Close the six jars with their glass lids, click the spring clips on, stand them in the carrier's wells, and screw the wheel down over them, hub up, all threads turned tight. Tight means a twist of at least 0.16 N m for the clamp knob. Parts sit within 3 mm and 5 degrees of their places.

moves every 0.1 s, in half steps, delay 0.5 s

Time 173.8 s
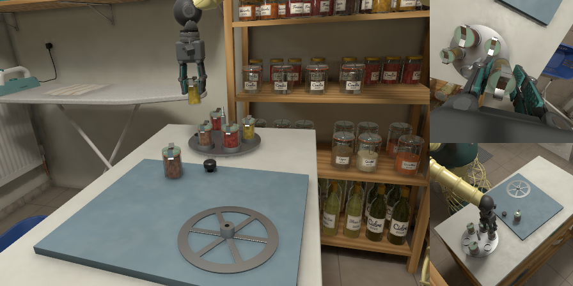C522 R483556504500600500403500525042e588440514

R503528503
R501514499
R501504499
hold
R501498499
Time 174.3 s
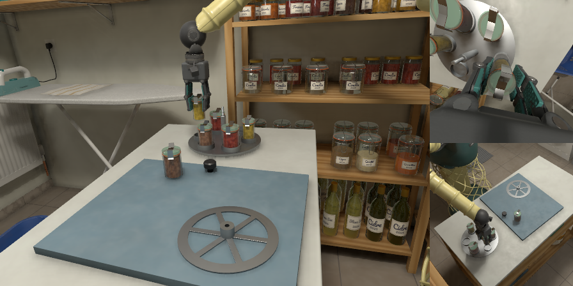C522 R484573513500600499404500528042e584448517

hold
hold
hold
hold
hold
R500496497
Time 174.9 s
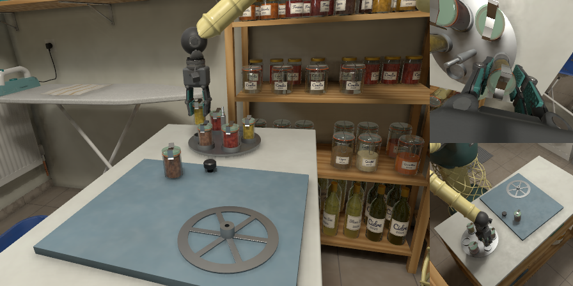C522 R484575513500600499404500528042e584449517

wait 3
R501506499
R501518499
R499534499e485520502
R499544499e482524502
R501540499e486520501
R501528499501500501500e489514501
R500518497
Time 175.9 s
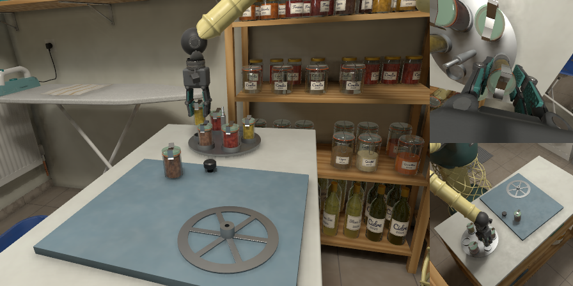C522 R484577513500600499404500528042e583450517

R500514497
R501512499
R501508499
hold
hold
